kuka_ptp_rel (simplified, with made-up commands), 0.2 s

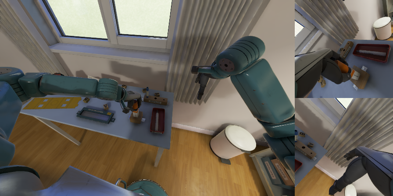R joints 73 19 -45 105 33 -108 50, 565 -107 247, 0 0 -100, 100 0 0, 96, tips 15 -12 123, 21 106 124, 4 106 125. L joints 92 58 -99 129 45 -61 62, 466 184 118, -1 1 -100, -94 35 1, 21, tips 15 -29 124, 24 -65 125, 5 -65 125. Torso joints 254. Base. Camera 166 23 548, 66 20 -73, 29 -96 0

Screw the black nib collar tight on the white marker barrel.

R: PTP_REL {A1 0.12, A2 -0.06, A3 0.02, A4 0.01, A5 0.03, A6 -0.12, A7 0.01}
L: PTP_REL {A1 6.48, A2 1.58, A3 -6.61, A4 -5.36, A5 16.83, A6 13.78, A7 -27.92}
L: GRIP(6.0)
